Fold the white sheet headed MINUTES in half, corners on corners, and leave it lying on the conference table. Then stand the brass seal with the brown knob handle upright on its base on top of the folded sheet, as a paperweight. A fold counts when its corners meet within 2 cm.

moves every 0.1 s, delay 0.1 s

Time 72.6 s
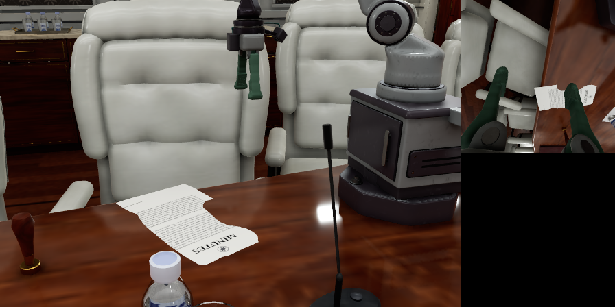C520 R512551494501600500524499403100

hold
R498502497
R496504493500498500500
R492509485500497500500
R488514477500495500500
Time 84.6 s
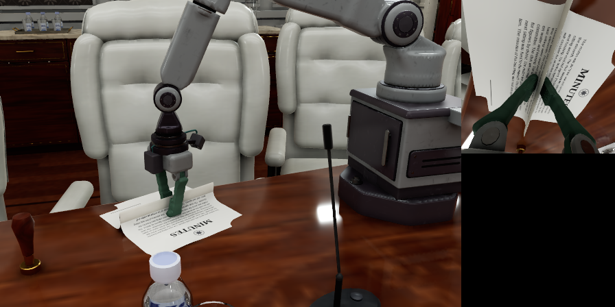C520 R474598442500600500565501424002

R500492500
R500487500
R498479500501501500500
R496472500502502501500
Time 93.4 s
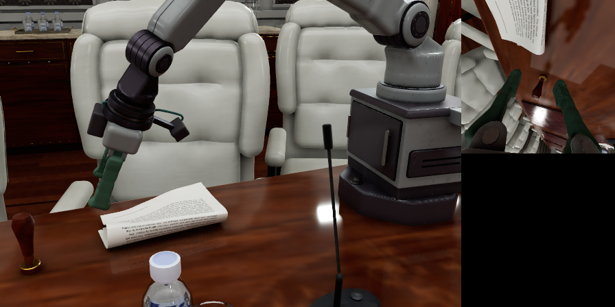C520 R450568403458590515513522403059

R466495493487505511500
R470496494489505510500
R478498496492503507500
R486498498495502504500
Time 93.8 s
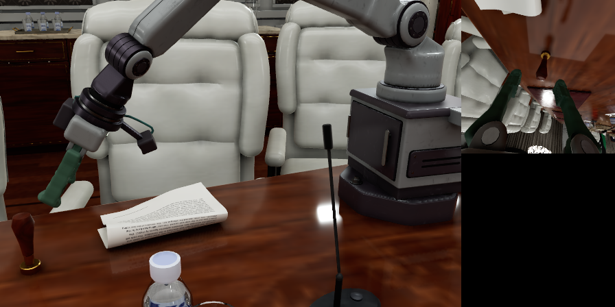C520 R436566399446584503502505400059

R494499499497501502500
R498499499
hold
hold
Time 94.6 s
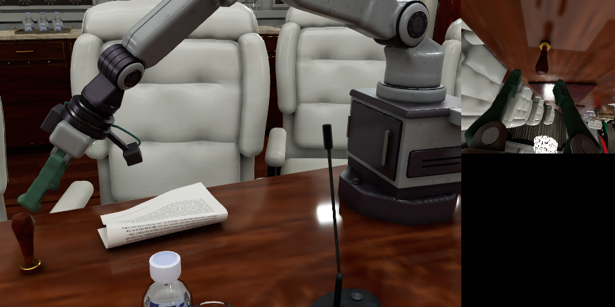C520 R430569398440580500501500400056

R482528496500500505500
R483524497500500503496
R487518499
R492512500
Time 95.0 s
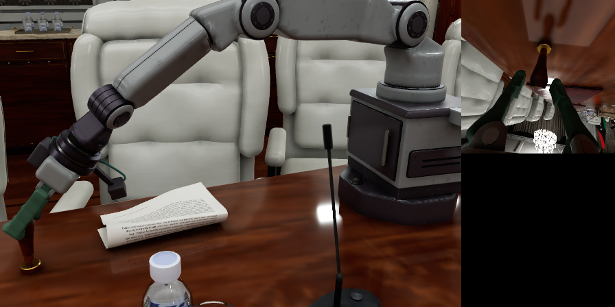C520 R423580397436577499501500400045

R496506500
hold
hold
R500500500500500500473
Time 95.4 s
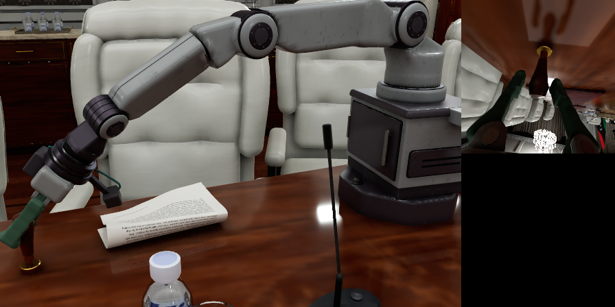C520 R422582397436577499501500400045

hold
hold
hold
hold
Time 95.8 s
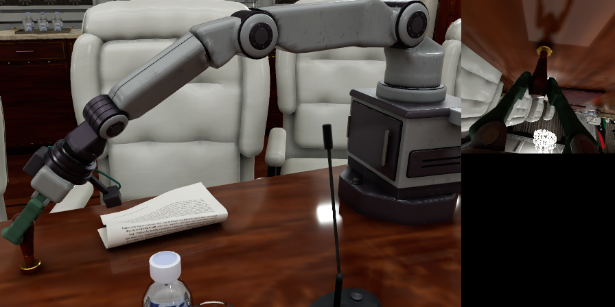C520 R422582397436577499501500400026

hold
hold
R500499500500500500490
hold
hold
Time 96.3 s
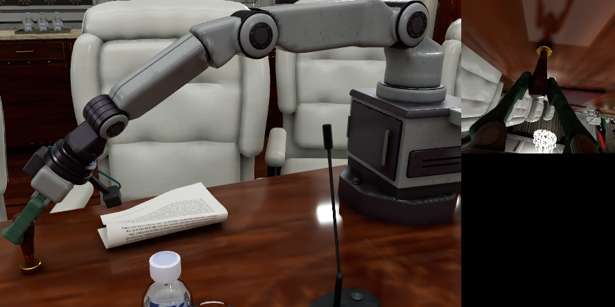C520 R422582397436577499501500400025

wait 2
R501493500
R503485500
R508472501500501500500
R514464504500503499500
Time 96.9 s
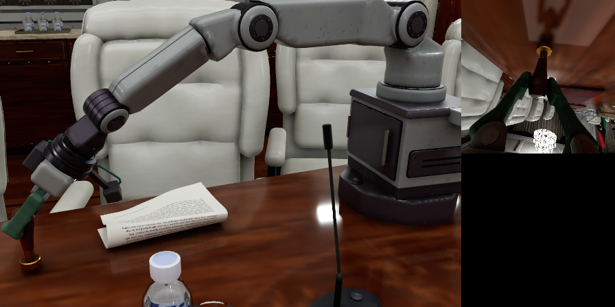C520 R422579397436577499501500400025

R524470512500509496500
R532484519500515494500
R536494524500518494500
R537499526501519495500
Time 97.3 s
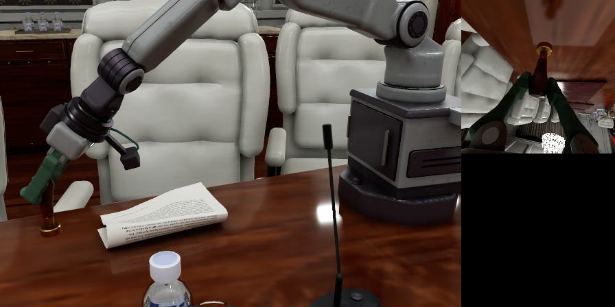C520 R431567401439579507489500401025

R538501528502520497500
R540501529502520498500
R541501531501520500500
R542501532502520502500
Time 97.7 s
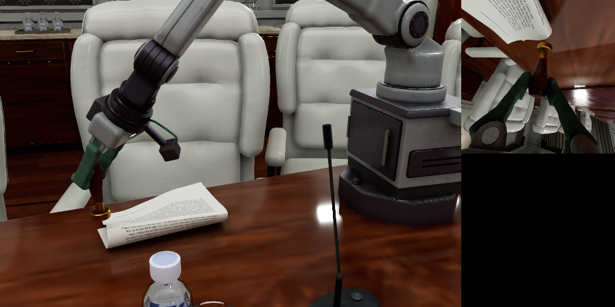C520 R448567413447581524462502407025

R540501531502518504500
R537500529502516505500
R528500521501512504500
R517500513501508502500
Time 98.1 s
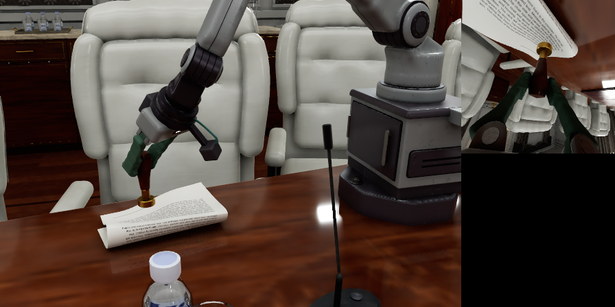C520 R465566425450578538440501420025

R508500507501504501500
hold
hold
hold
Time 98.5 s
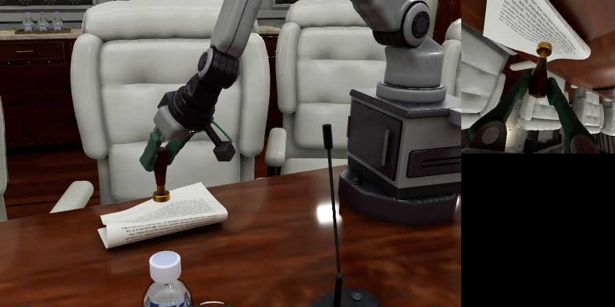C520 R469566429451576542434500425025

R500507499
R500514499
R501518497
R503519494
R503515490
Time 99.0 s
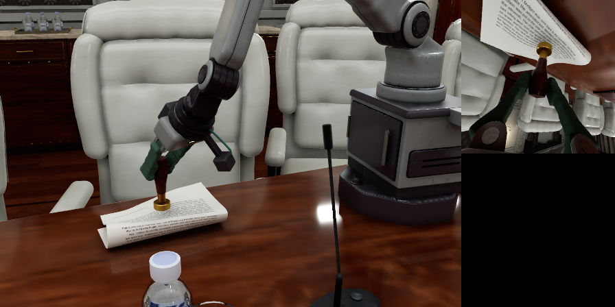C520 R469571428452576543434500425025

R504510488
R505508488
R505508489499500500500
R504507490
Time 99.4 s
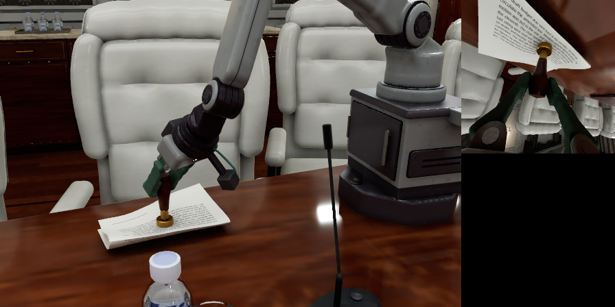C520 R471577424451576543434500425025

R504506490
R503506491
R503506492
R502506494
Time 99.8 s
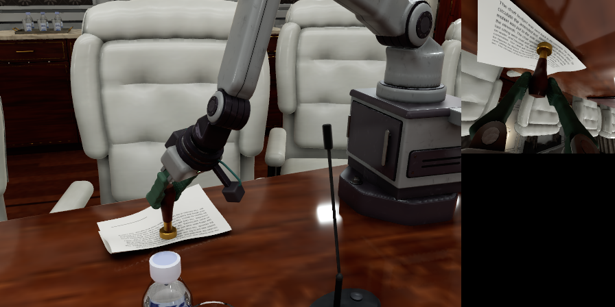C520 R473580420451577542434500425025

R502505495
R501503497
hold
hold
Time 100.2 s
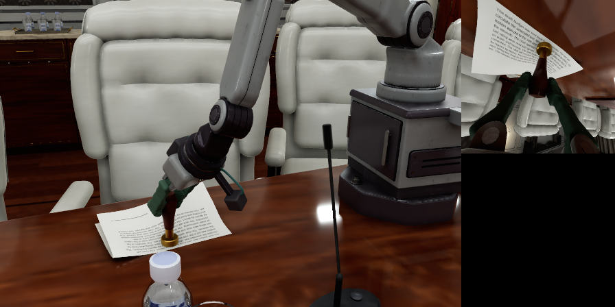C520 R473582418451576542434500425025

hold
hold
R499496504
R497491508
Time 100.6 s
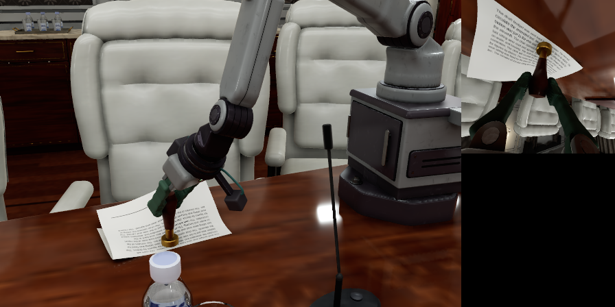C520 R473582417451577542434500425025

R494484514
R493480520
R491480528
R490484535
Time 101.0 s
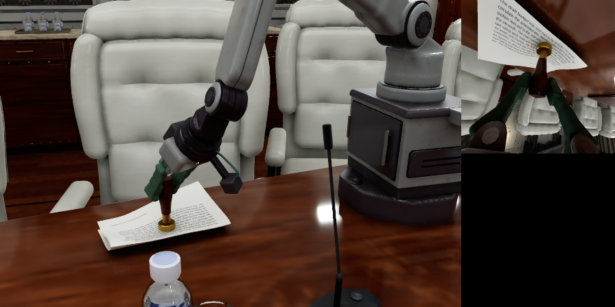C520 R471576423451577542434499424025

R489492540
R488499541
R490508534
R494515524
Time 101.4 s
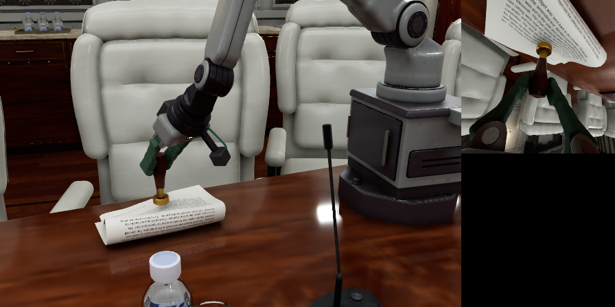C520 R467572439452577542434500425025

R497517510
R499515500
R501512495
R502510494
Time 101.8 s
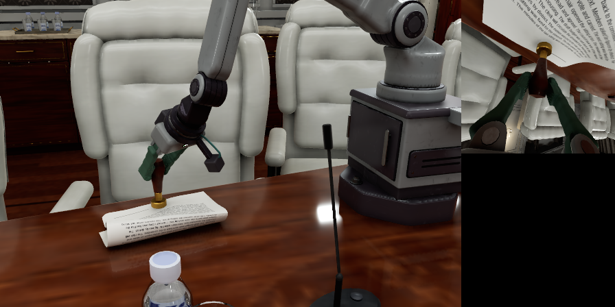C520 R465578445452577542434500425025

R501507494
R501505494
R501503496
hold
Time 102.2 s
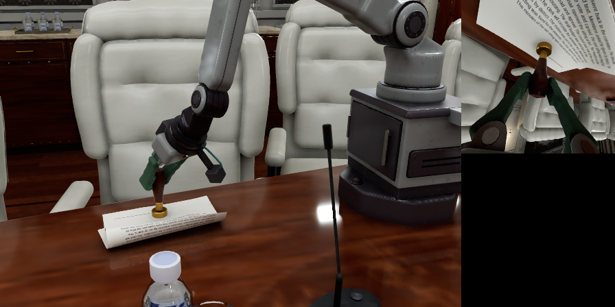C520 R466582443451577542434500425025

hold
R501502497500499500500
R501502494
R502502492500498500500
